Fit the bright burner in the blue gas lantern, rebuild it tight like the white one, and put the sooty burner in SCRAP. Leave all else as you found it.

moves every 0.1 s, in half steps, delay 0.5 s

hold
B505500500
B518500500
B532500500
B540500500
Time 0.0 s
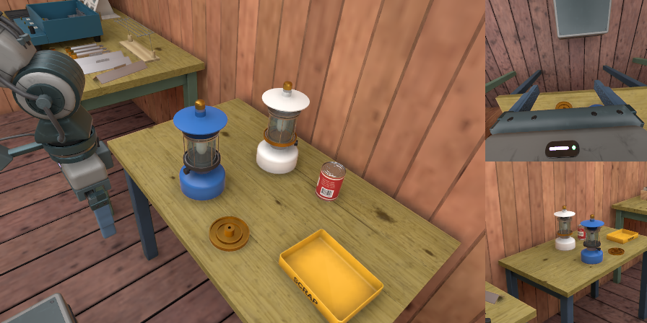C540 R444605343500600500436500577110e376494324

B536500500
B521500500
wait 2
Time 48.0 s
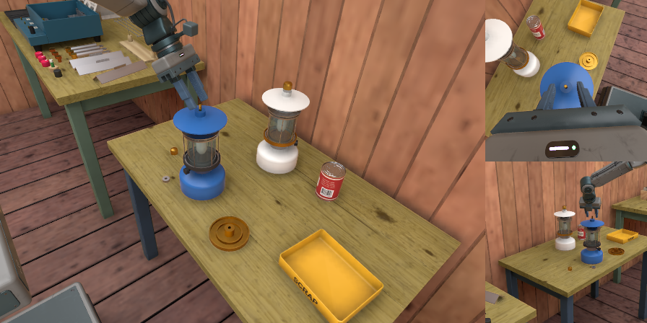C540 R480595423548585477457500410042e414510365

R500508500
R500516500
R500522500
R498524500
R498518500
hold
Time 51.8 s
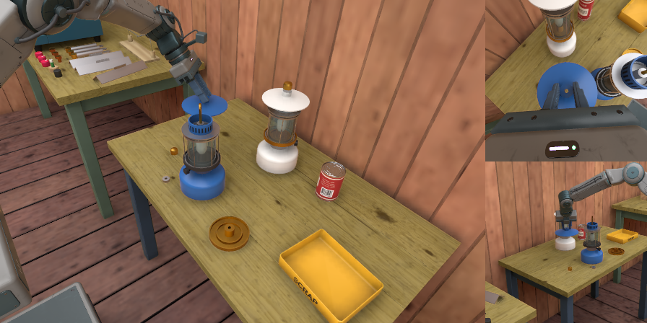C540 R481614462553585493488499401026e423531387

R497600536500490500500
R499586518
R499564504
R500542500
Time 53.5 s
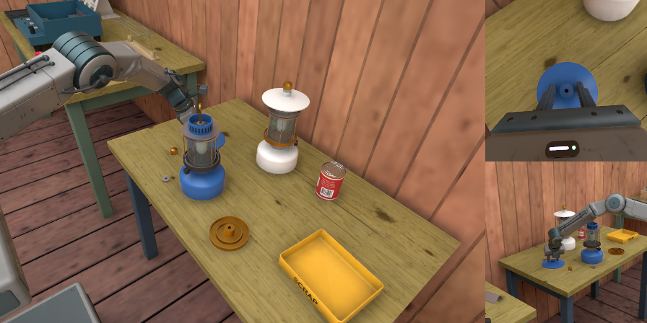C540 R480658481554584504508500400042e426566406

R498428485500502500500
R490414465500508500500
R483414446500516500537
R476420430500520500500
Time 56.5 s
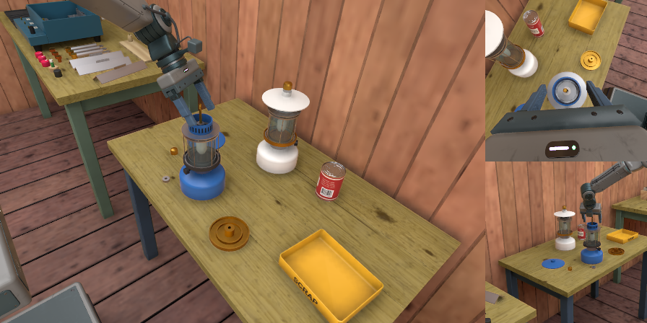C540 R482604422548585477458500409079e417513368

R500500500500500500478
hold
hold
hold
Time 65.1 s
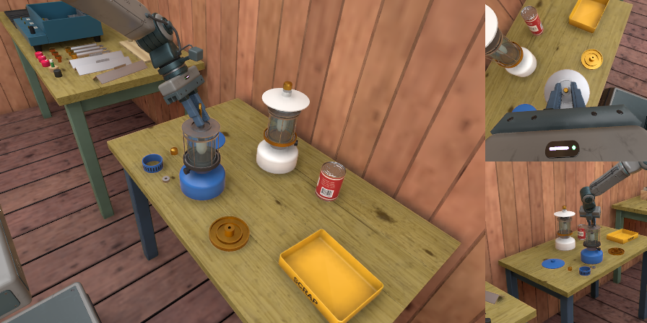C540 R483607422548584477458499409018e418514369

R462472538500494500500
R445500554500490500500
R437534562500486500500e496510526
R440558559500484500500
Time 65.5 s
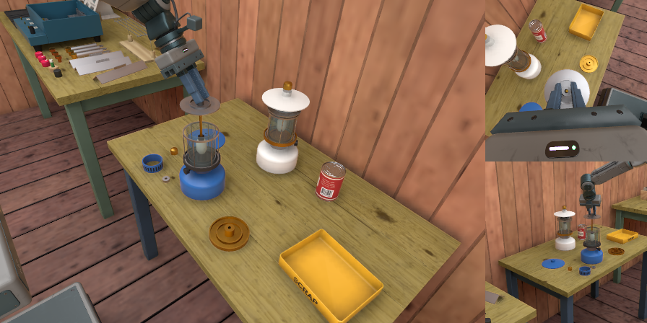C540 R482589423548584477458499409018e413509365

R446574552500484500500
R448582551500486500500
R449586547500486500500
R452586544500486500500
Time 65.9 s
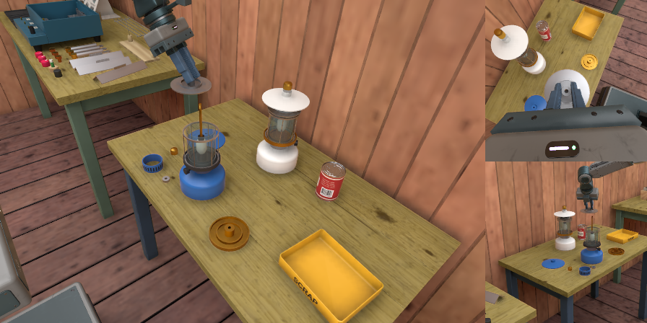C540 R475582430549585479462500408018e409508366

R452586544502486500500
R451586545502486500500
R451586545500486500500
R451584545500484500500
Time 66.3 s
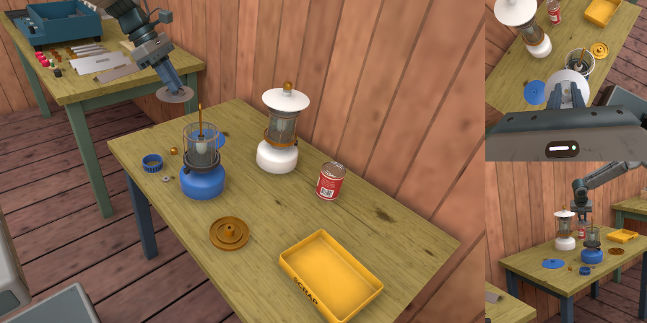C540 R463597441552584485472499404018e410512373

R452586544500484500500
R452586544500486500500e499552551
R451586545500486500500
R452584544502486500500
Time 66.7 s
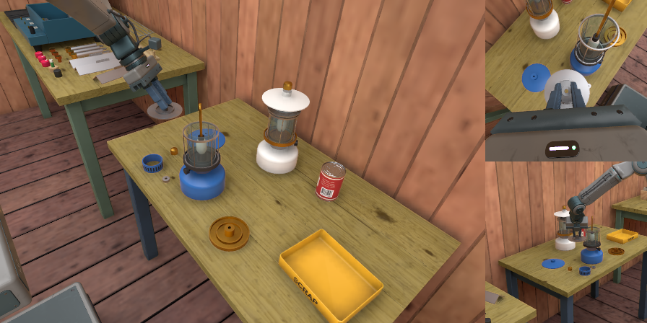C540 R453615451553584490482500402018e410518383

R457580539502486500500
R463576534500488500500
R476564521
R489550510
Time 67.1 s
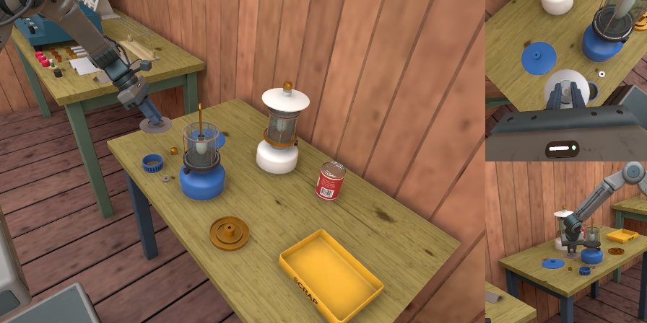C540 R443634460554584495493499400018e410529395

R498532501
R498520501
R500510500
hold
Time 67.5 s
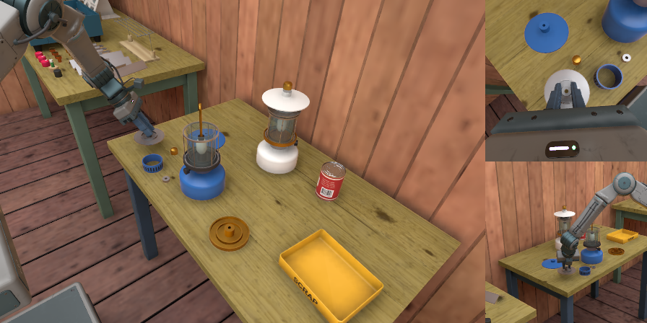C540 R433651469554584501502500400018e407540405

hold
R500502498
R500502498500500500515
hold
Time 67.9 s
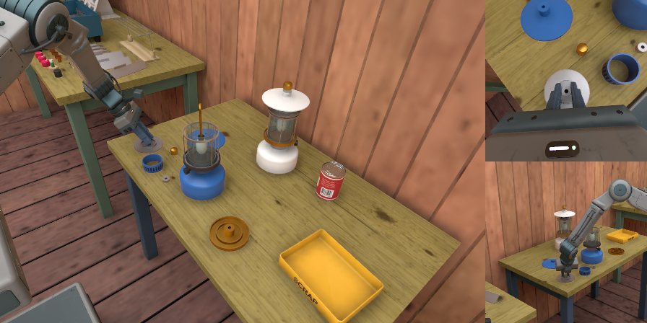C540 R432659470554584501503500400018e406546409

hold
hold
R502496500
R502486500
R503470497
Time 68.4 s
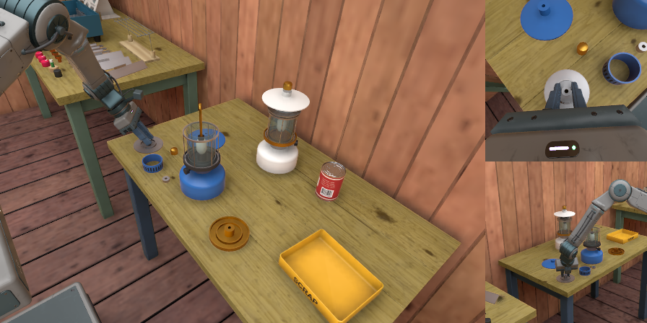C540 R432659470554584501503500400033e406546409

R517450482500504500500
R534434465500508500540
R550428449500516500540
R559430439500520500540e529446443
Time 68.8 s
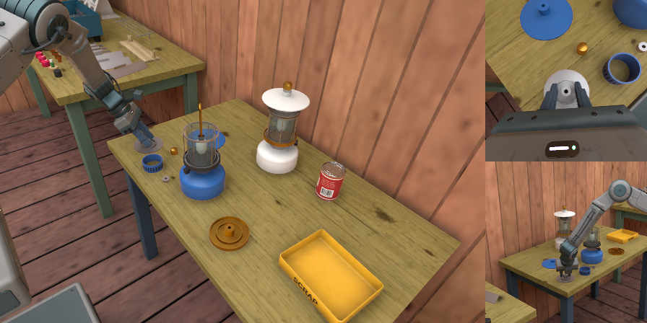C540 R432659470554584501503500400033e406546409

R565432432500522502540
R567432430500522502535
R565432432500522500500
R565434432500520500500
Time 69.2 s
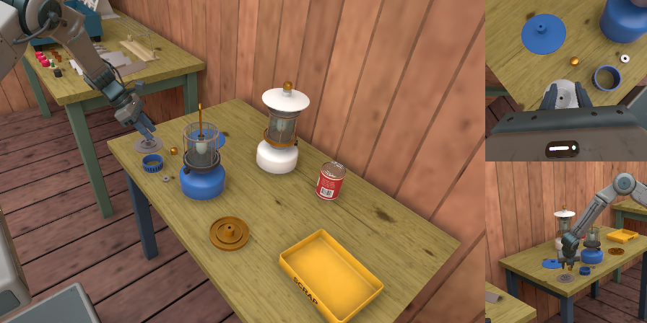C540 R437648465554584499499500400051e407539404

R567434430500520500500
R567432430500522500500
R567434430498522500500
R569438433498522500500
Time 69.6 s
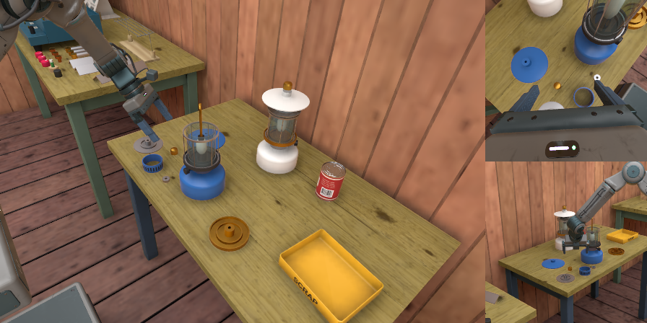C540 R450633451553585491483500401110e413528392

R571452438500518500500
R570468445500512500500
R555488460
R536500478
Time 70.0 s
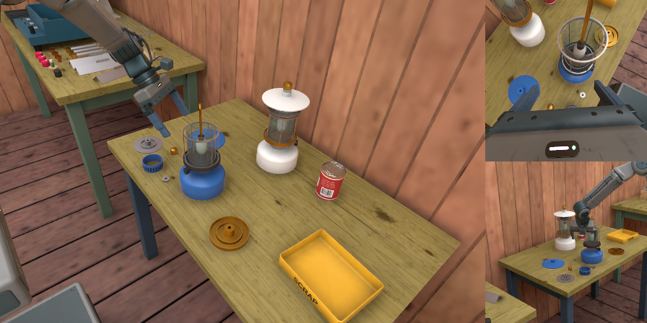C540 R463621438551585484470500404110e415518380

R519504490
hold
hold
hold
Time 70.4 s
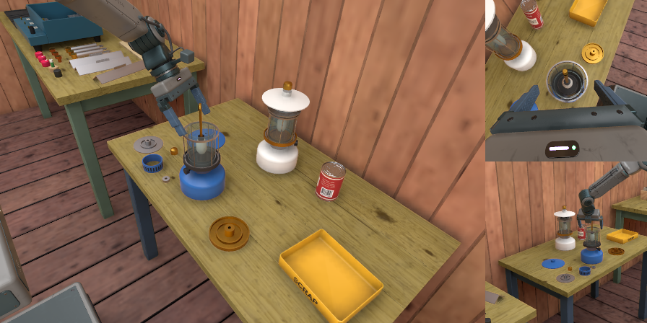C540 R479610424548585477458500409110e417514371

hold
hold
R500512502
R500524502
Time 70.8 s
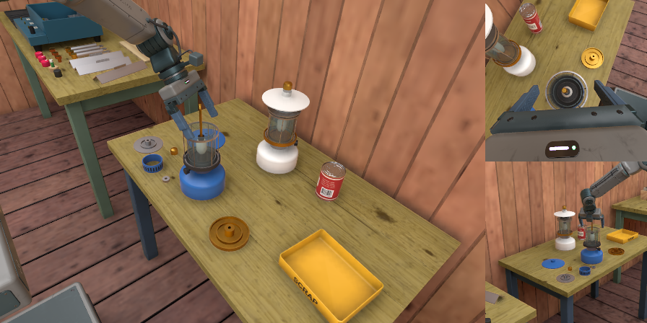C540 R482611422548585477458500409110e419515370

R500534502
R500536500
R500526500
R500512500
hold
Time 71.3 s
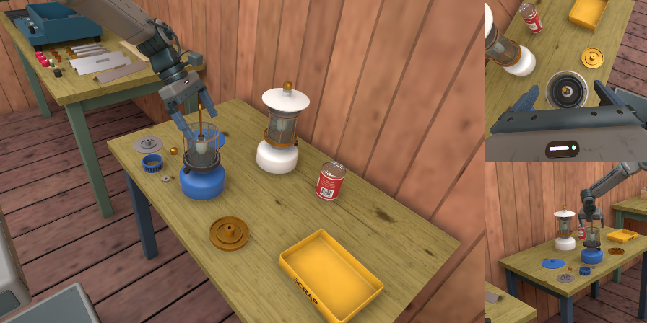C540 R482612422548584477458500409110e419515370

hold
R500500500500500500480
hold
hold
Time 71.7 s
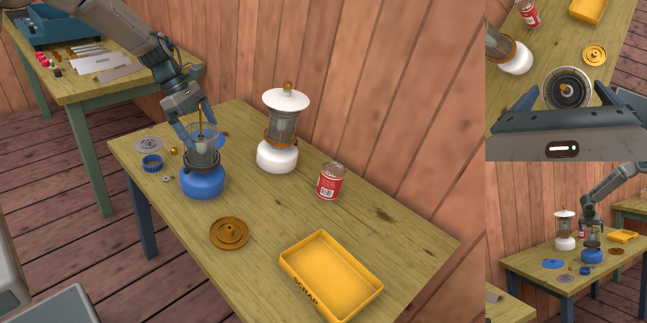C540 R482619423548585477458499409110e421518373

hold
hold
R500500500500500500496
hold
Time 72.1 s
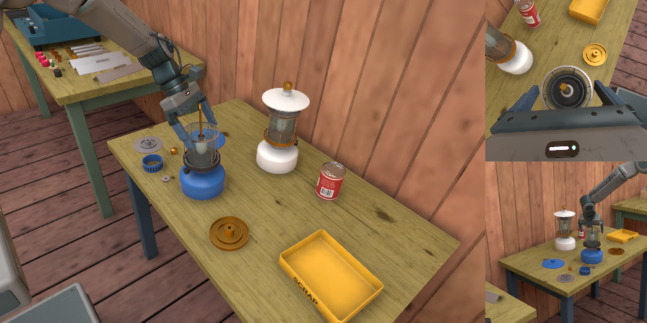C540 R482619423548584477458500409105e421518373

hold
R500488500
R500472500
R500444500
R500422500
R500402500e479470468
R500394500500502500500
R502388500
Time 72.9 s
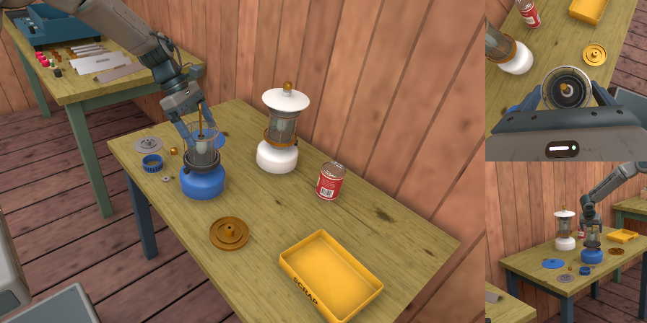C540 R482617423548584477458500409094e420518373

R502390500
R500394500
R503406497
R517428488500502498500
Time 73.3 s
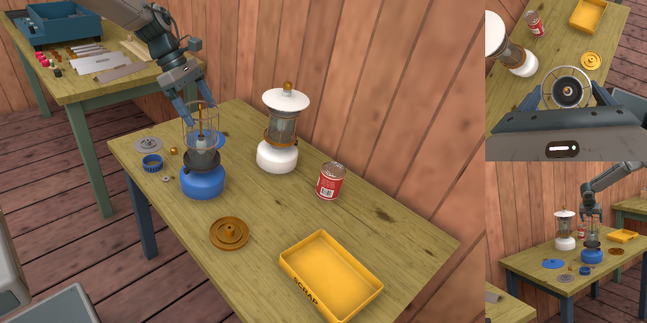C540 R482603423548585477458500409094e417512368

R539454477500504498500
R562484460500508500500
R577512447500510500500
R580540446500512500500
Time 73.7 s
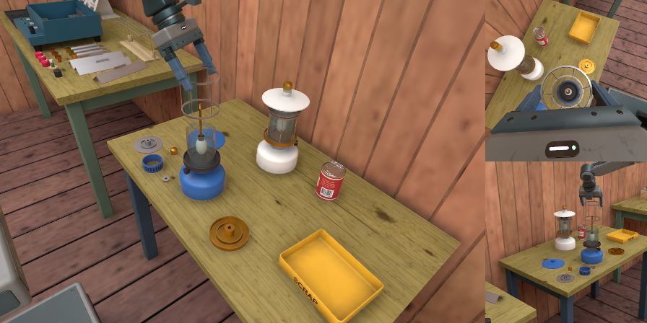C540 R482580423548585477458500409094e411507363

R572564452500512500500
R562580460498512500500
R552588464499512498500
R550590465500512498500
